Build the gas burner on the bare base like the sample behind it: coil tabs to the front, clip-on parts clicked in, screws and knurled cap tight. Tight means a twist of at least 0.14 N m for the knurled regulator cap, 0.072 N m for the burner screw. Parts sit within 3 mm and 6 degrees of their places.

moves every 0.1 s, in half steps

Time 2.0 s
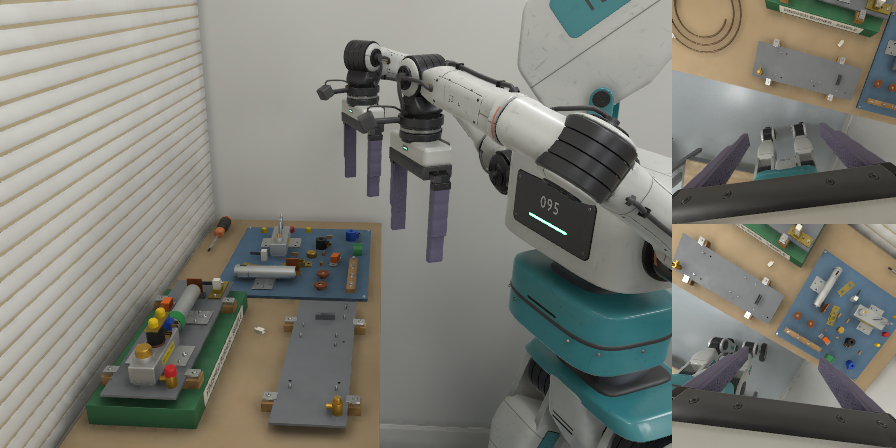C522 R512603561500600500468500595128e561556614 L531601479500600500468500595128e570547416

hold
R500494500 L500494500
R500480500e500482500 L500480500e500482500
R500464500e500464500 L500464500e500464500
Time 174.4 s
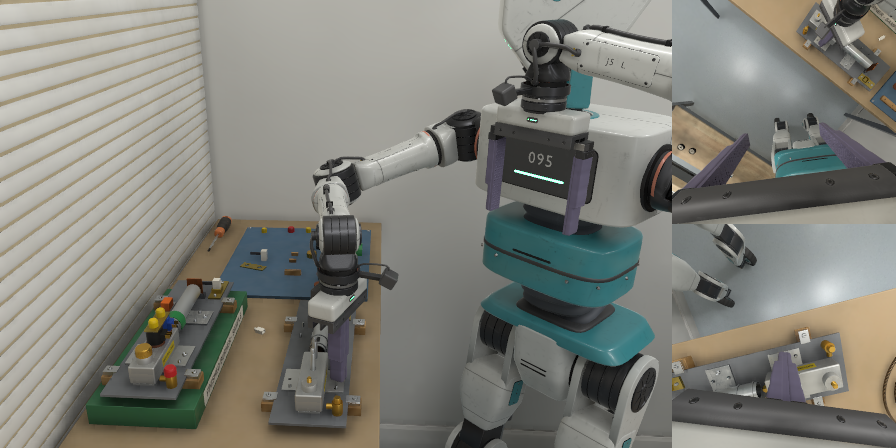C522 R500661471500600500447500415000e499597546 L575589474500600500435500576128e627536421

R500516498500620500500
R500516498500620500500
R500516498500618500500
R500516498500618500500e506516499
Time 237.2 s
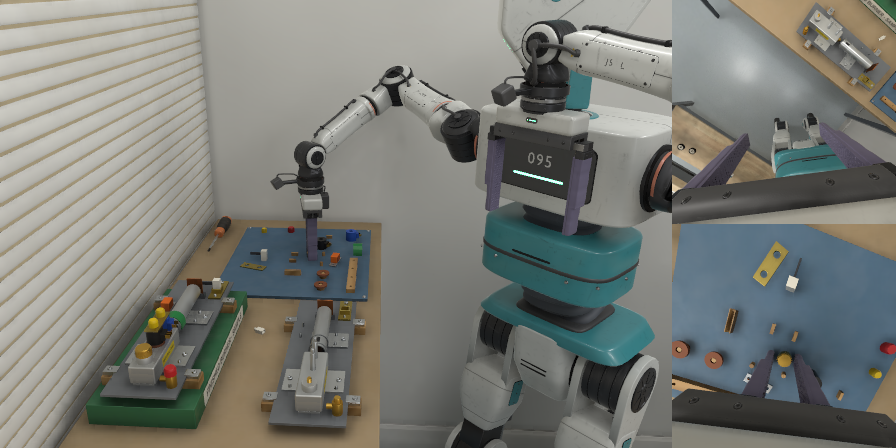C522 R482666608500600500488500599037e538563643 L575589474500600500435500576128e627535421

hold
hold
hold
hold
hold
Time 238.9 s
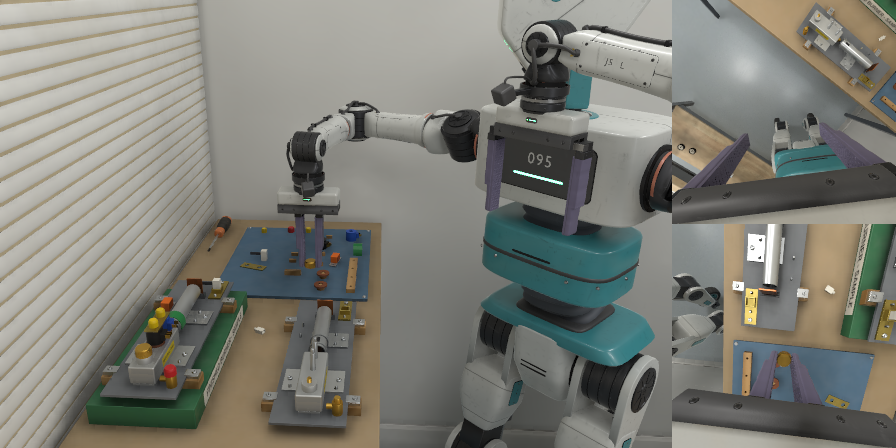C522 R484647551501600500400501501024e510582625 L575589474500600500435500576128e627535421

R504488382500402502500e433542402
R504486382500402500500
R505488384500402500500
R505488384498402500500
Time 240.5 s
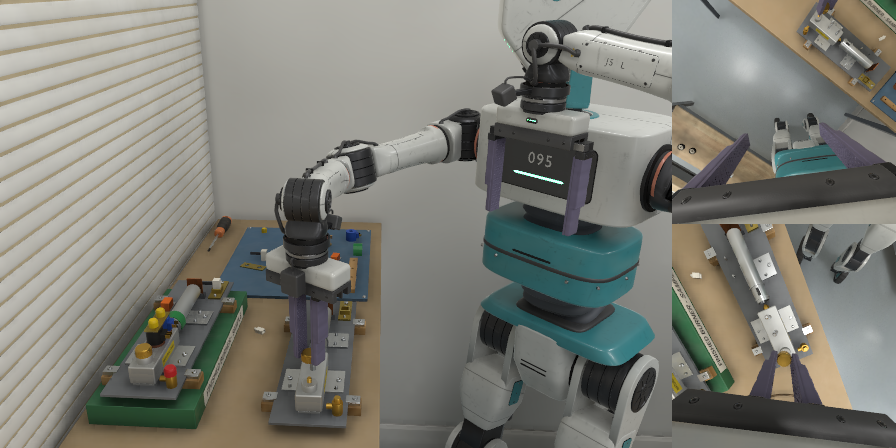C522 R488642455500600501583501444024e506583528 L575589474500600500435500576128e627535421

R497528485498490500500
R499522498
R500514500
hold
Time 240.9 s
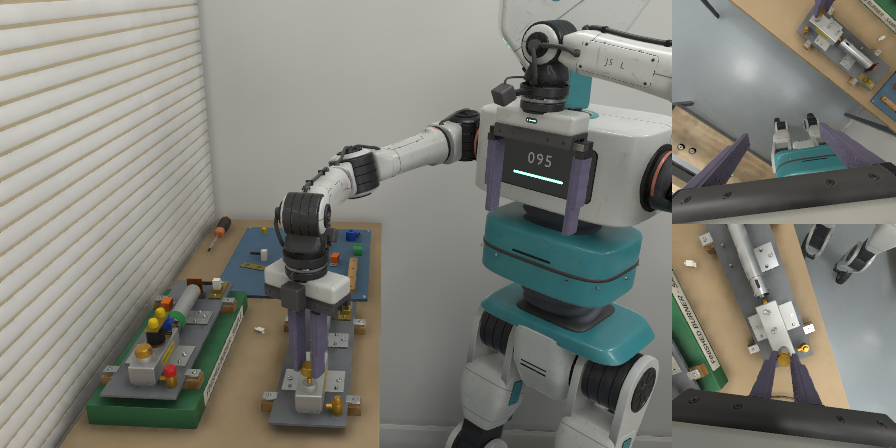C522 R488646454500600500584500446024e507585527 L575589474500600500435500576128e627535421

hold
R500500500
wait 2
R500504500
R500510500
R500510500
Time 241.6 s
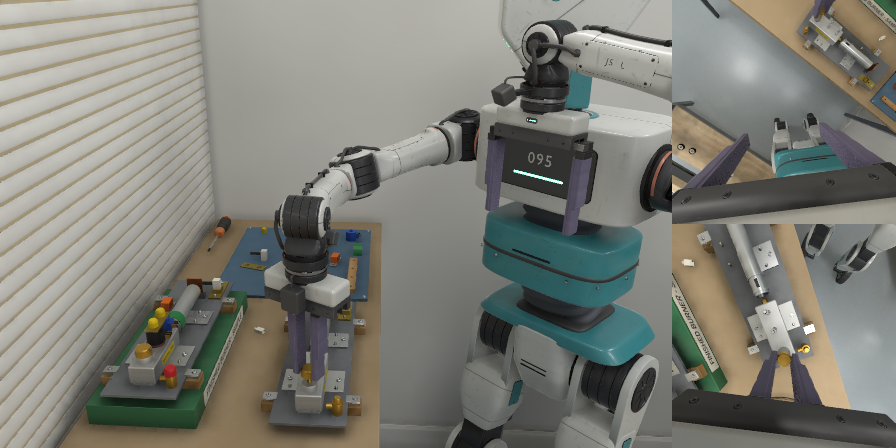C522 R488647454500600500584500446024e507586527 L575589474500600500435500576128e627535421

R500508500
R500508500
R500510500500500502500
R500510500
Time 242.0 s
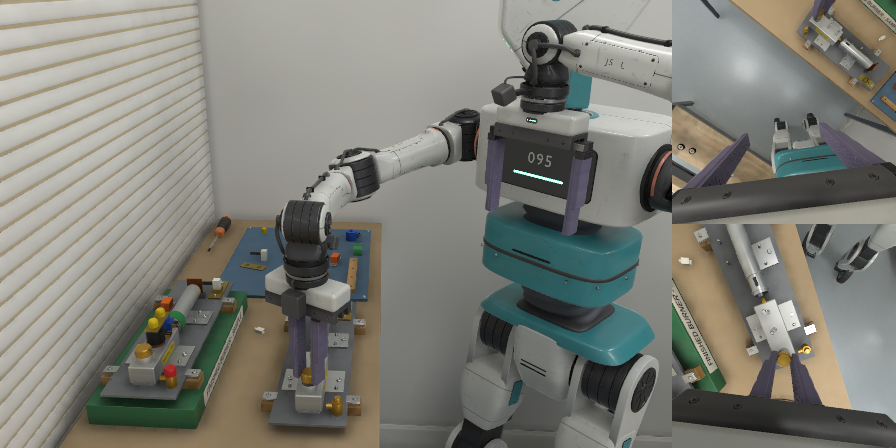C522 R488649454500600500584501446025e507587527 L575589474500600500435500576128e627535421

R500508500
hold
R500502500
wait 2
R500502500498538500500
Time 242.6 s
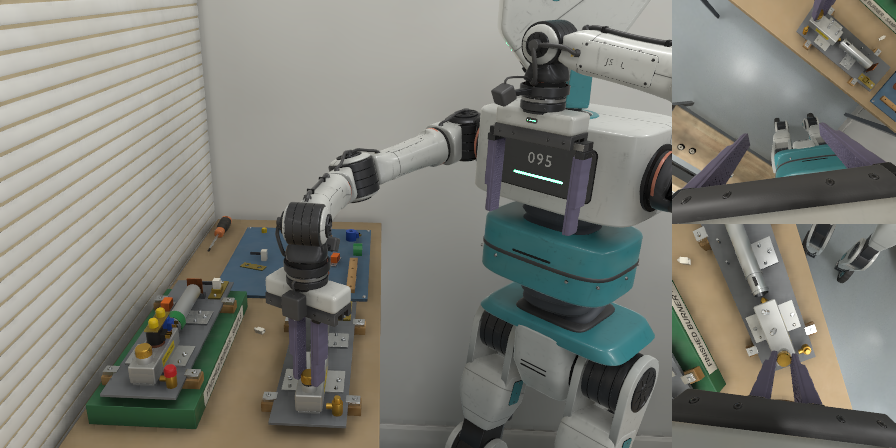C522 R488650454500600500584500446024e507587527 L575589474500600500435500576128e627535421

R500502500498578500500
R500502500500600500500
R500502500500610500500e502504499
R500502500498616500500
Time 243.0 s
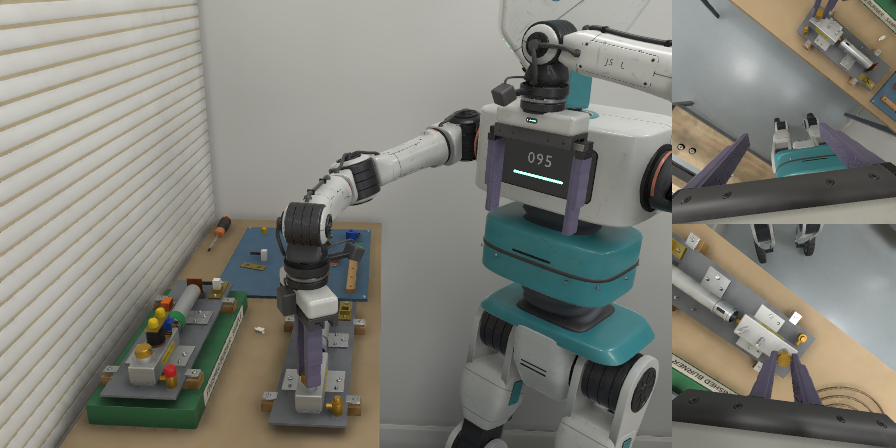C522 R488650454499600500531500405024e507588527 L575589474500600500435500576128e627535421

R500502500498618500500
R500502500498618500500e499504498
R500502500498616500500
R500502500498616500500
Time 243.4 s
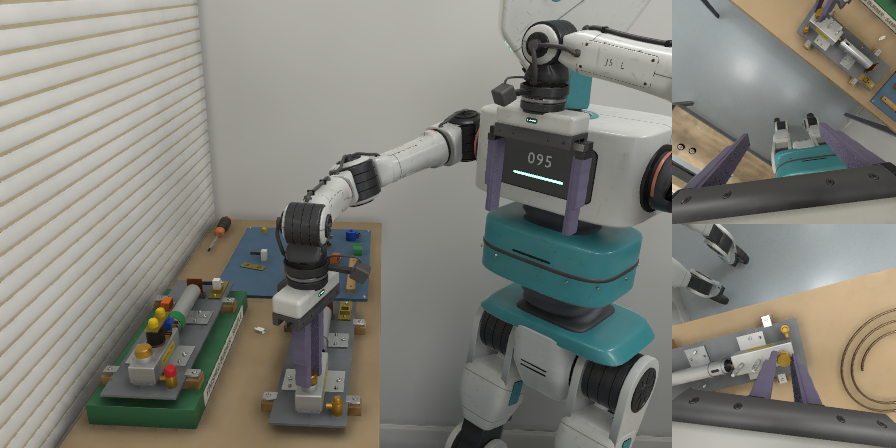C522 R488650455500600500447500415024e508589527 L575589474500600500435500576128e627535421

R500502500500618500500
R500502498500618500500
R500502498500616500500e504506499
R500502498500616500500
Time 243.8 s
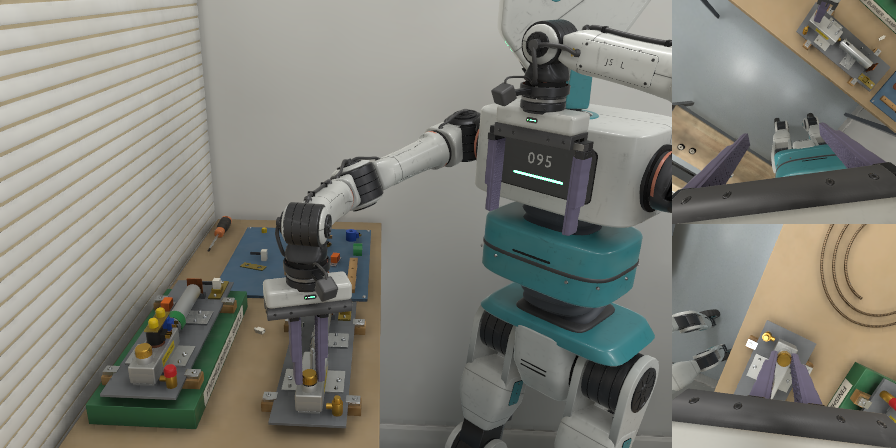C522 R488650455500600500401500487024e509591526 L575589474500600500435500576128e627535421

R500502498500618500500
R500502498500618500500e502504500
R500502498500618500500
R499502498500616500500
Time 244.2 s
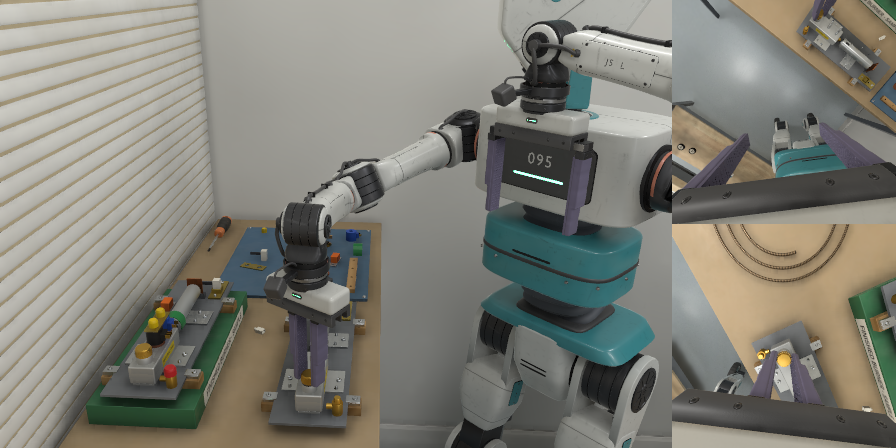C522 R488650455500600501427500568024e509592526 L575589474500600500435500576128e627536421

R499502498500616500500
R499502498500618502500
R498502500500618502500
R498502500500616500500e501504502
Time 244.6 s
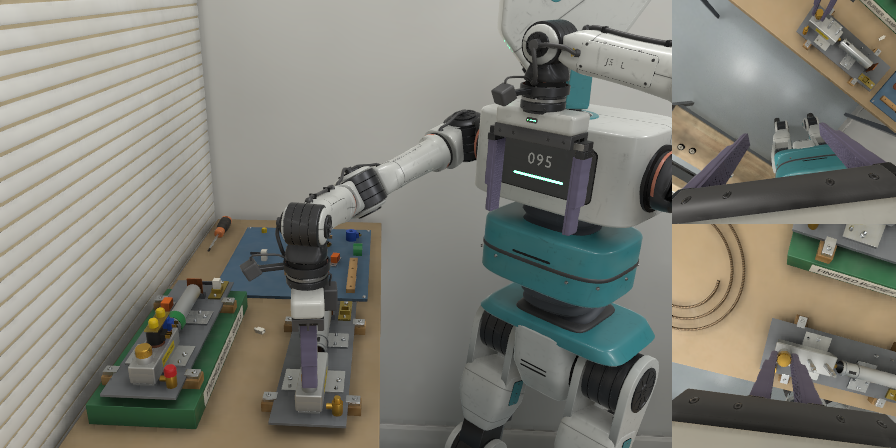C522 R489650455500600500505500600024e510595525 L575589474500600500435500576128e627536421

R498502500500616500500
R498502500500618500500
R498502500500616500500
R498502500500606500500
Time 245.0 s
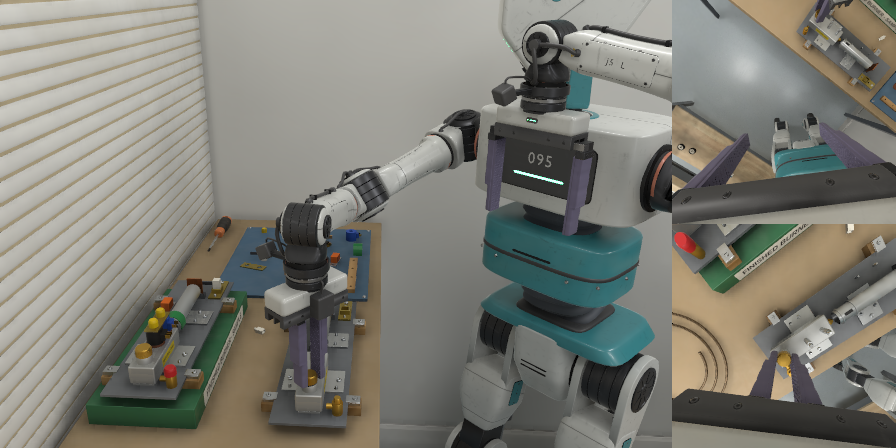C522 R488650454500600500580500561024e511596525 L575589474500600500435500576128e627535421

R498502500500590500500
R500502500500556500500
hold
hold
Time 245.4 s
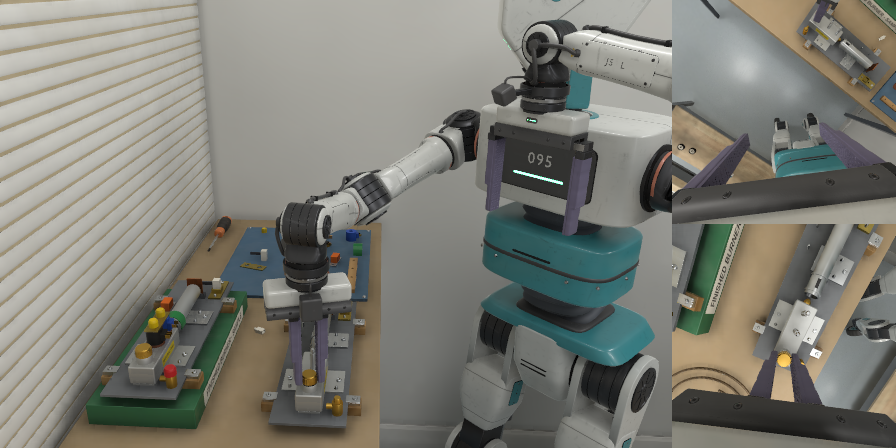C522 R488650454500600500598500521024e512597524 L575589474500600500435500576128e627535421

hold
R500502500500500500510
R500502500500500500507
hold
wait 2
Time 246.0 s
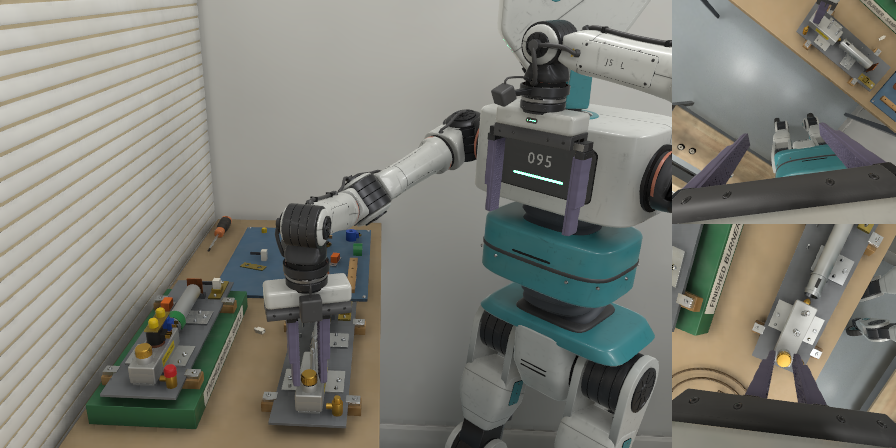C522 R488650454500600500598500521031e512598524 L575589474500600500435500576128e627535421

hold
R500500500500480500500
R498500500500444500500
R498500500500414500500e492488506
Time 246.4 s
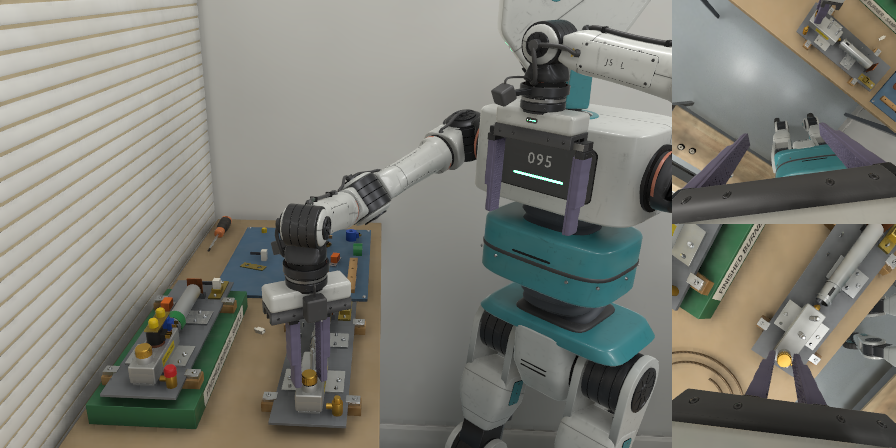C522 R488650454500600500588500547031e512597524 L575589474500600500435500576128e627535421

R500498500500398500500
R500500500500390500500
R502500500500386500500
R500500500500386500500
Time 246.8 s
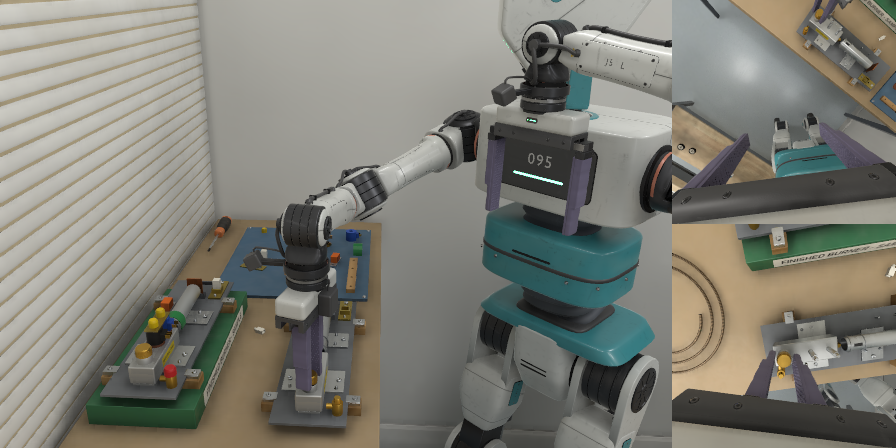C522 R488650454500600500525500597031e510595525 L575589474500600500435500576128e627536421

R500500500500386500500
R500500500500388500500
R500500500500388500500e493486502
R500500500500386500500
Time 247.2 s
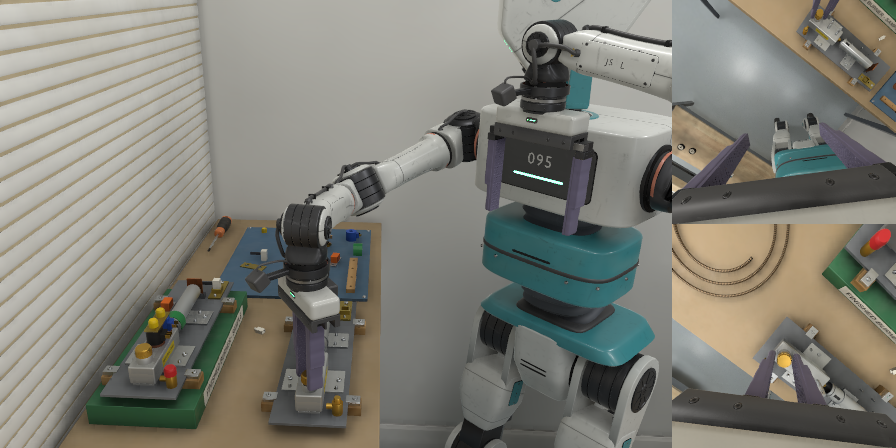C522 R488650454500600500444500583031e509593526 L575589474500600500435500576128e627535421

R500500500500386500500
R500500500500386500500
R500498500500386500500
R500500500502386500500
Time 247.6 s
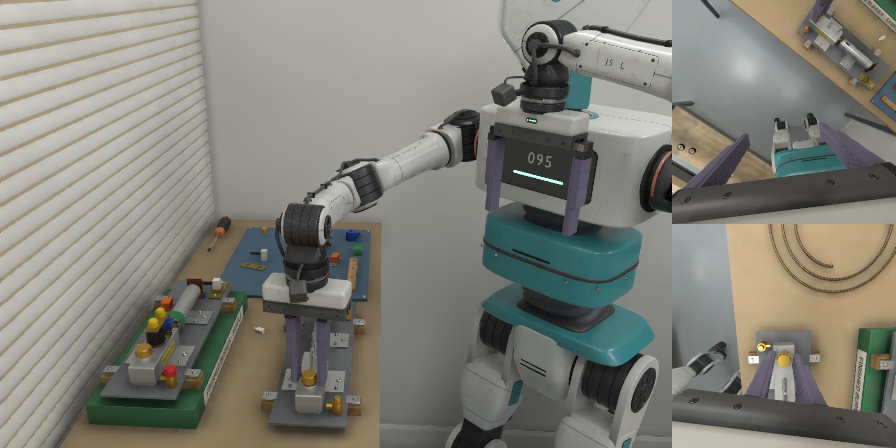C522 R488650454500600500401500512031e508592526 L575589474500600500435500576128e627535421

R500500500502386500500
R500500500500388500500e495490503
R500500500500388500500
R500500500500386500500
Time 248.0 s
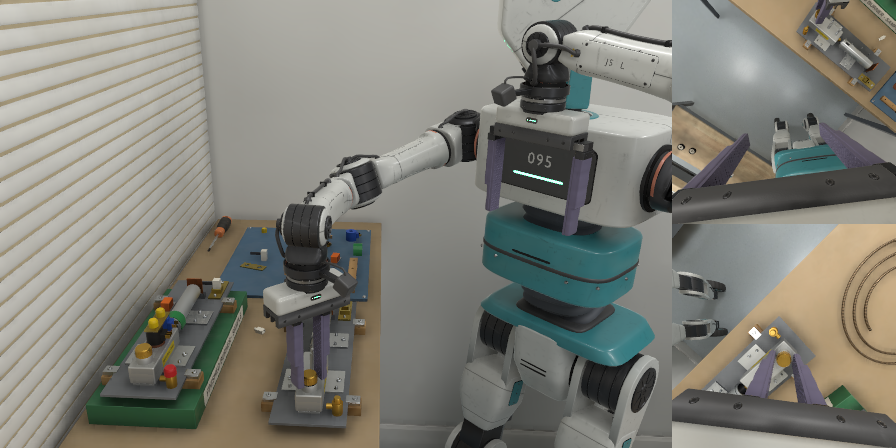C522 R488650455500600500425500434031e508590526 L575589474500600500435500576128e627535421

R500500500500386500500
R498500500500386500500
R500500500500386500500
R500500500500392500500e496488501
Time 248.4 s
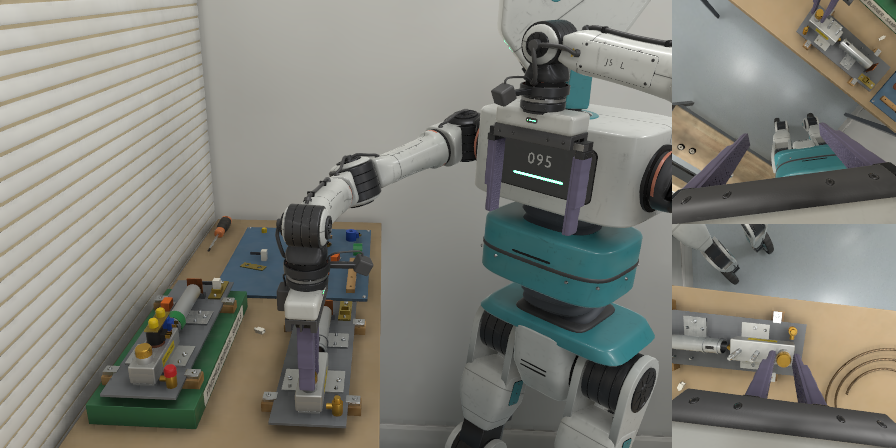C522 R488651454500600500500500400031e508590527 L575589474500600500435500576128e627535421

R500500500500402500500
R500500500500430500500
R500500500500466500500
hold
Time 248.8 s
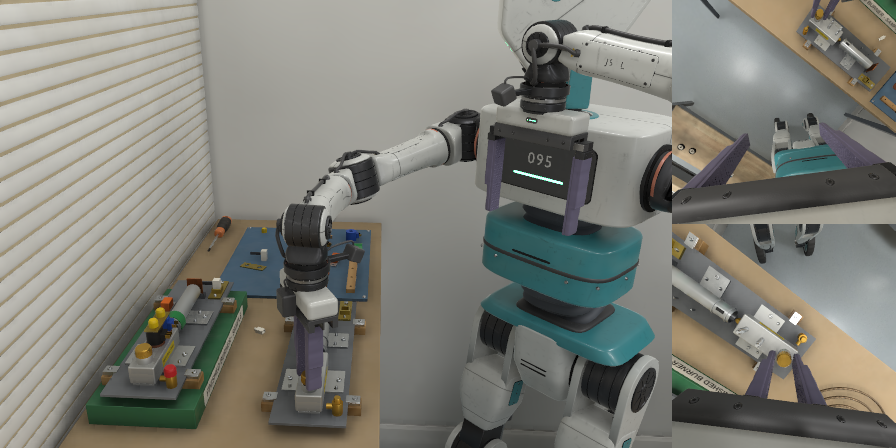C522 R488650454500600500541500409031e507588527 L575589474500600500435500576128e627535421

hold
hold
R500500500500502500468
hold
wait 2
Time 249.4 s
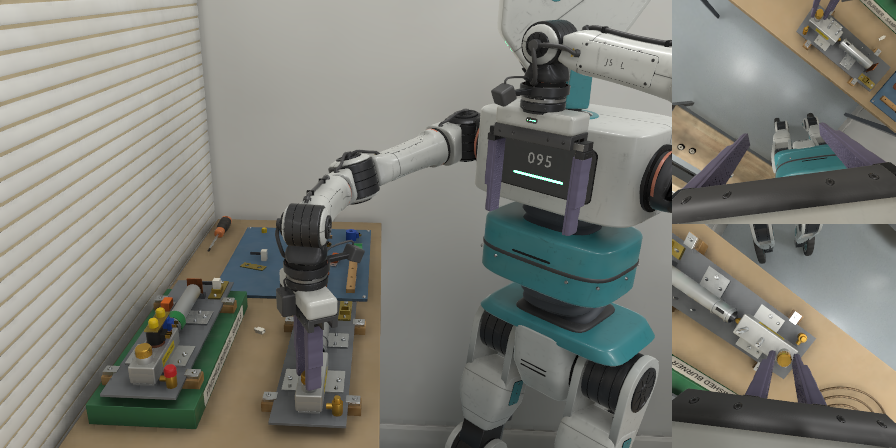C522 R488650454500600500540500409025e507588527 L575589474500600500435500576128e627535421

hold
hold
R502500500500520500500
R502500500500554500500
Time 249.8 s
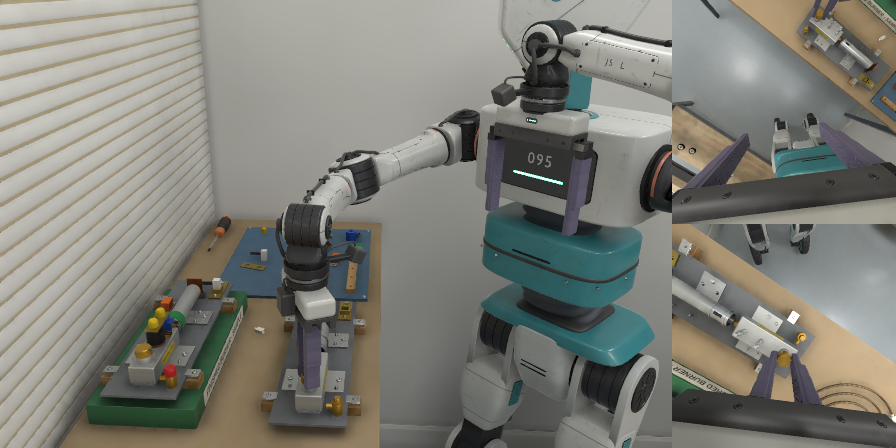C522 R488650454499600500530500405024e507588527 L575589474500600500435500576128e627535421

R502500500500584500500
R500500500500602500500
R500500500498610500500
R500500498498614500500e500504500
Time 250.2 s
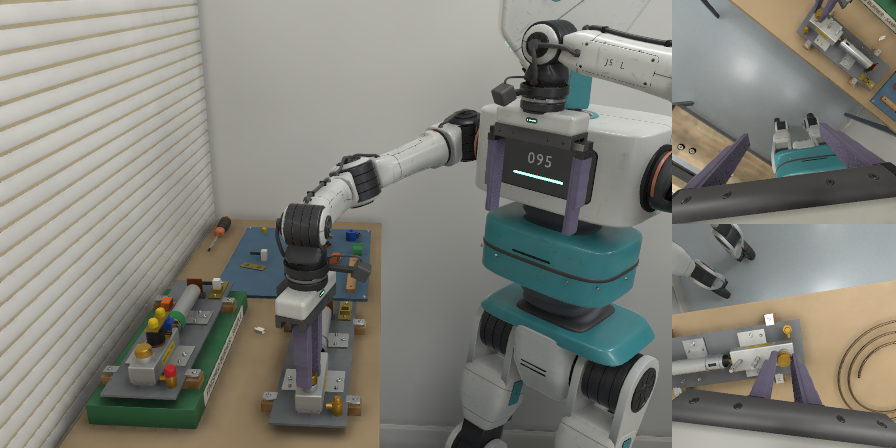C522 R488650455500600500455500411024e508590527 L575589474500600500435500576128e627535421

R500500498500614500500
R500500498500614500500
R500500498498614500500
R500500498500614500500
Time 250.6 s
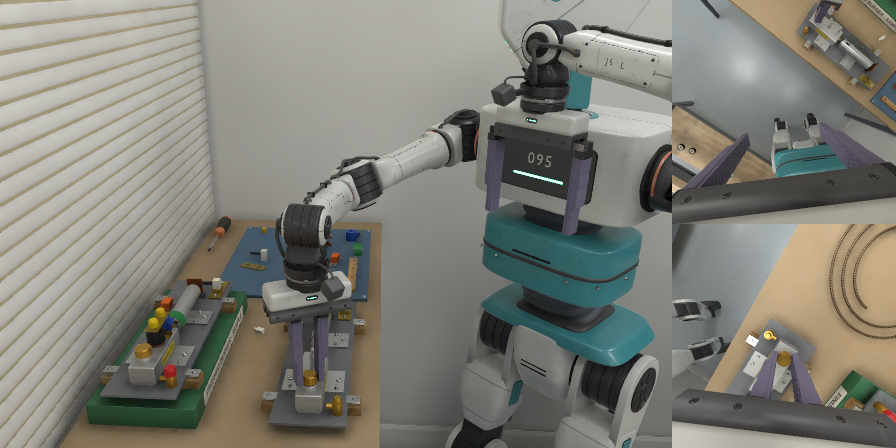C522 R488650455500600500403500475024e508591526 L575589474500600500435500576128e627535421

R500500498500614500500e503502497
R500500498498614501500
R499500498498612501500
R499500498500612500500
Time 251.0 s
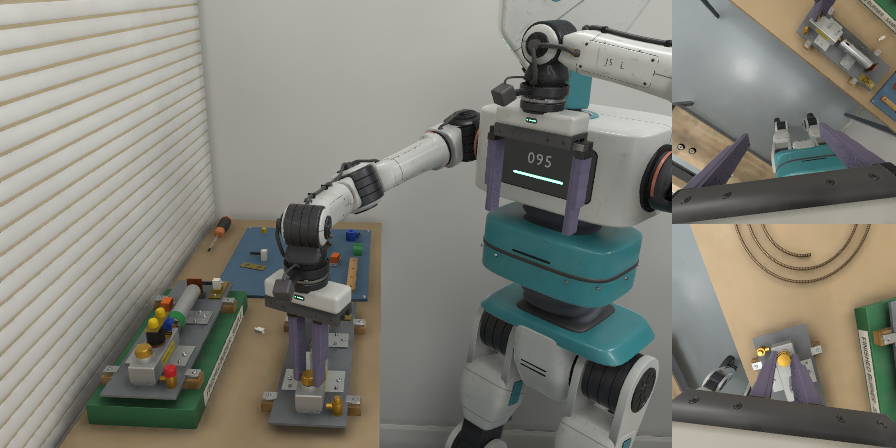C522 R489650455500600500417500556024e509592526 L575589474500600500435500576128e627535421

R499500498500614500500e503502497
R499500498500614502500
R499500498500614502500
R499500498500614500500
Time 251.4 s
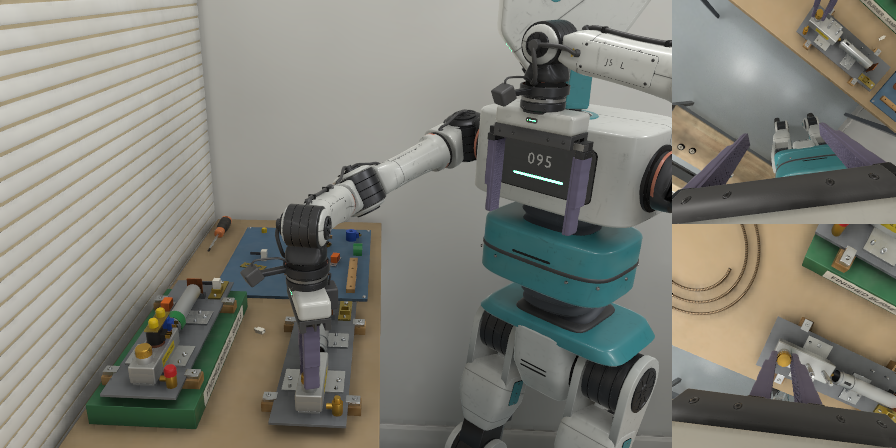C522 R489651455501600500488500599024e510594526 L575589474500600500435500576128e627536421

R498500500500614500500
R498500500500614502500
R498500500500614502500e500504498
R498500500500614500500
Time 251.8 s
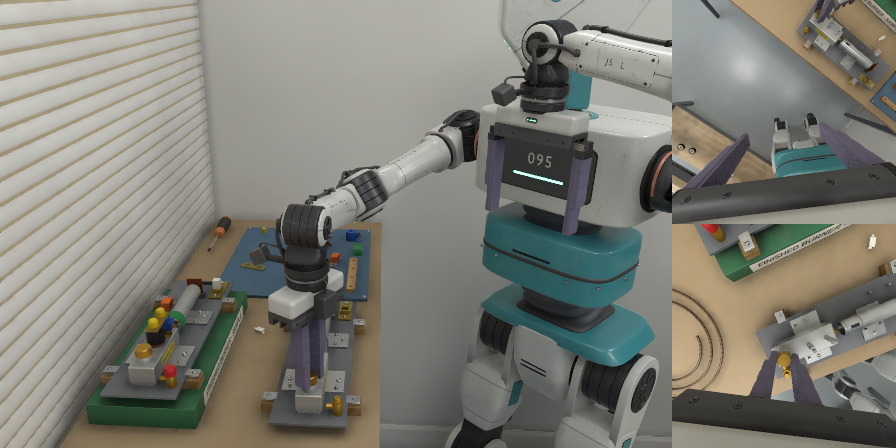C522 R489651454501600500566500575024e510596525 L575589474500600500435500576128e627535421

R498500500500608500500
R498500500500598500500
R498500500500572500500
R500500500500534500500
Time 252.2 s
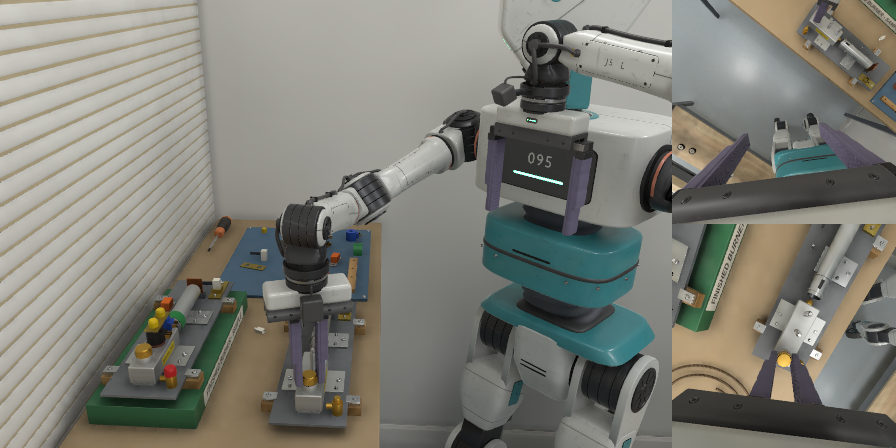C522 R488651454500600500598500522024e512597524 L575589474500600500435500576128e627535421

hold
hold
R500500502500500500510
R500500502500500500507
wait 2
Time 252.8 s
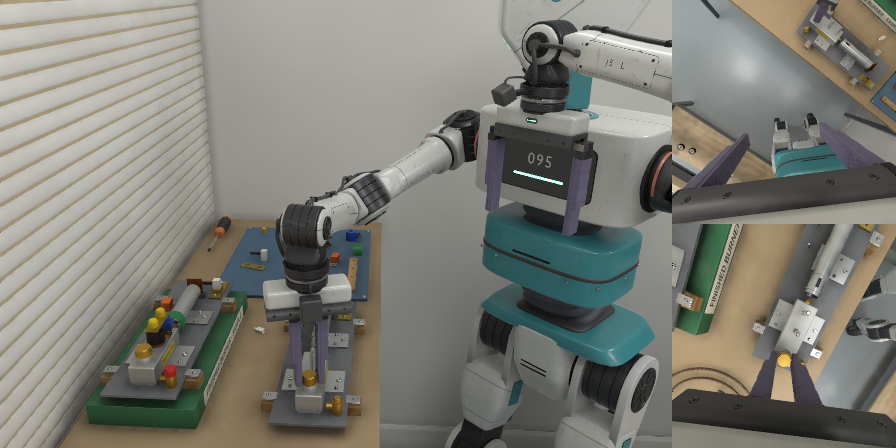C522 R488651454500600500598500521031e512598525 L575589474500600500435500576128e627535421

hold
hold
R500500498500494500500
R500500498500462500500
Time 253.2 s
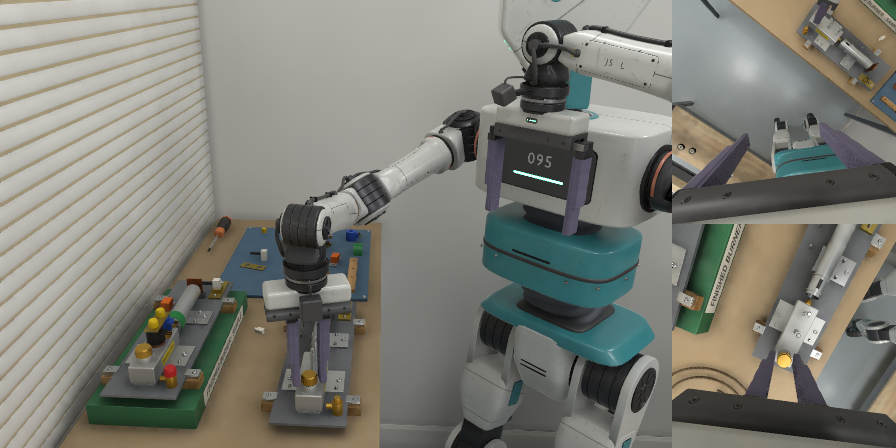C522 R488651454500600500597500526031e512598525 L575589474500600500435500576128e627535421

R500500498500428500500
R500500500500404500500
R500500502500392500500e491486504
R500500500500388500500
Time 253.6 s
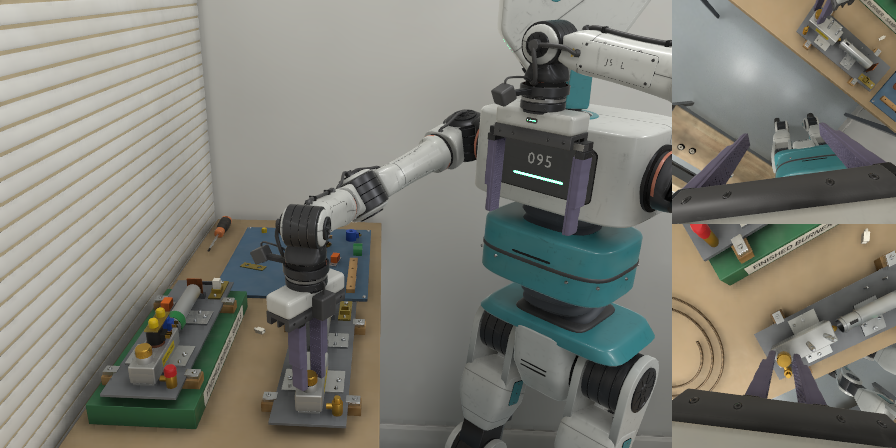C522 R488651455500600500554500584031e511596525 L575589474500600500435500576128e627535421

R500500500500388500500
R500500500500386500500
R500500500500386500500
R500500500500386500500
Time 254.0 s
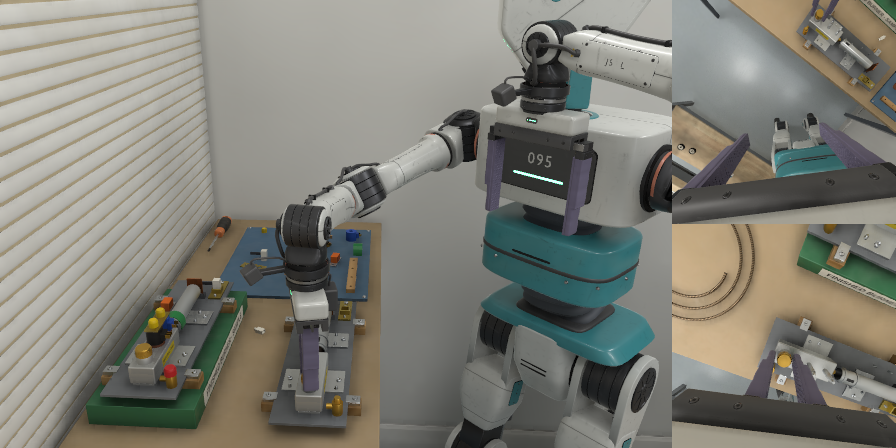C522 R488651454500600500473500596031e510594526 L575589474500600500435500576128e627535421

R500500500500386500500
R500498500500386500500e493484502
R500500500500388500500
R500500500500388500500
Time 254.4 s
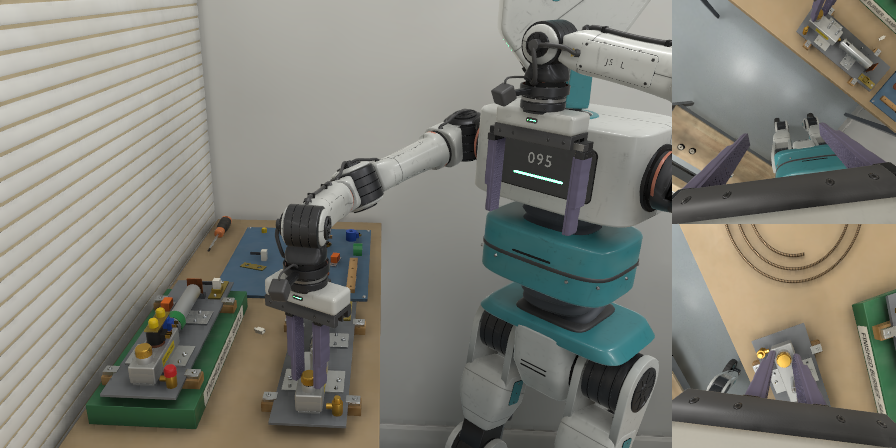C522 R488651454500600500410500543031e509592526 L575589474500600500435500576128e627535421

R500500500500386500500
R498498500500386500500
R500500500500386500500
R500500500500386500500
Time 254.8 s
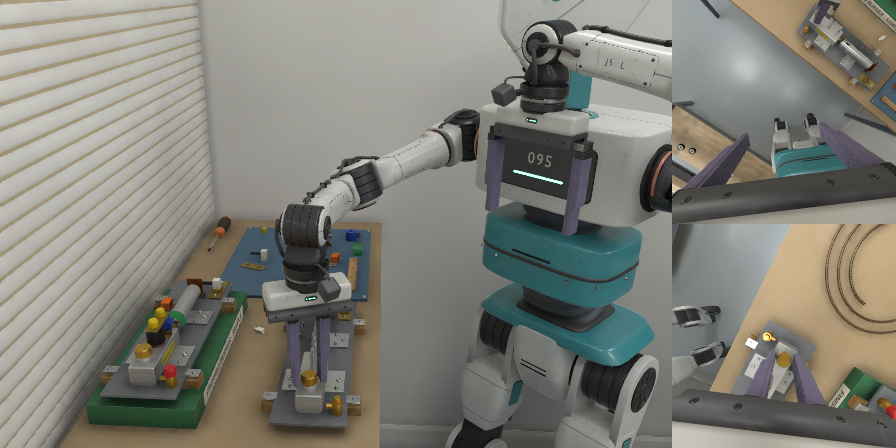C522 R488651454500600500408500460031e508591526 L575589474500600500435500576128e627535421

R500500500500388500500
R500500500500388500500e497492503
R500502500500386502500
R500500500500386502500
